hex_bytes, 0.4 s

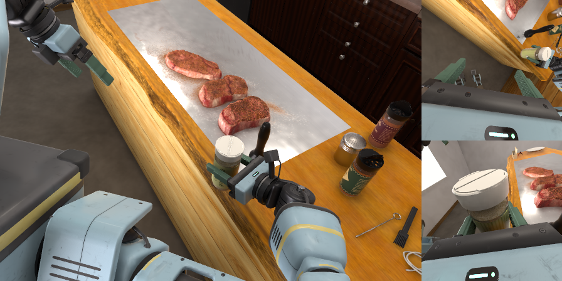R 66 602 466, -69 21 69, 71 0 71, 61. L -236 430 556, 44 89 13, 77 -30 -57, 110. Camera 743, 5 75 66, 100 -7 0

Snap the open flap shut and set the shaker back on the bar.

7119D93B25E180086789A800800800800800800000
